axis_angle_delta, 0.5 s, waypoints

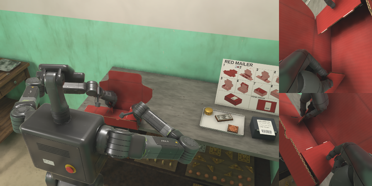R 465 -129 914, 21 1 -98, 82 54 18, 52, tips 15 1 124, 14 93 125, 6 44 74, -10 40 66, -21 39 59. L 544 73 892, 26 16 -95, -53 85 0, 0, tips 17 -40 124, 17 -51 125, 6 -45 62, -10 -43 56, -22 -42 50. Base. Camera -594 -537 1944, 75 28 -60, 33 -94 -3

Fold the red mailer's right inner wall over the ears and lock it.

right position: -0.4 -0.6 -0.3; rotation: 0.05 -0.13 0.99 10.1; gripper: 2.5; thumb: 0.0 2.0 0.0; index: 0.1 -2.0 0.0; middle: 0.0 0.0 0.0; ring: 0.0 0.0 -0.1; little: 0.0 0.0 0.0
left position: -0.1 0.0 -0.2; rotation: -0.52 0.48 -0.71 0.4; thumb: 0.3 -3.7 -2.2; index: 0.8 3.7 -2.4; middle: 0.0 0.1 0.1; ring: 0.0 0.0 0.0; little: 0.0 0.0 0.0
base: 0.0 0.0 0.0
